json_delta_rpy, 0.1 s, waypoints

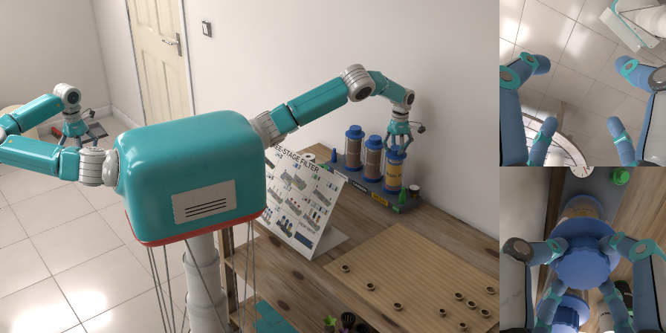R 70 -814 221, 0 -1 -100, 29 96 -1, 42, tips 0 -27 122, 28 0 123, 0 28 123, -27 0 122. L 355 294 347, 0 0 -100, -9 -100 0, 80, tips 0 46 123, 47 0 123, 0 -47 123, -46 0 123. Base. Camera -1408 338 1259, 80 -30 -52, -38 -92 -5

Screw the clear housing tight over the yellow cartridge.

{"right": {"position": {"x": 0.4, "y": -0.5, "z": 1.2}, "rotation": {"roll": 0.2, "pitch": -0.2, "yaw": -44.6}, "grip": 0.21, "thumb": {"thumb_x": 0.0, "thumb_y": 19.3, "thumb_z": -8.6}, "index": {"index_x": -28.4, "index_y": 0.0, "index_z": -13.6}, "middle": {"middle_x": 0.0, "middle_y": -28.5, "middle_z": -13.7}, "ring": {"ring_x": 27.4, "ring_y": 0.0, "ring_z": -13.6}}, "left": {"position": {"x": 0.9, "y": 0.9, "z": -0.8}, "rotation": {"roll": 0.4, "pitch": 0.0, "yaw": -0.5}, "thumb": {"thumb_x": 0.0, "thumb_y": -0.6, "thumb_z": 0.0}, "index": {"index_x": 0.5, "index_y": 0.0, "index_z": 0.0}, "middle": {"middle_x": 0.0, "middle_y": -0.3, "middle_z": 0.0}, "ring": {"ring_x": 0.3, "ring_y": 0.0, "ring_z": 0.0}}}
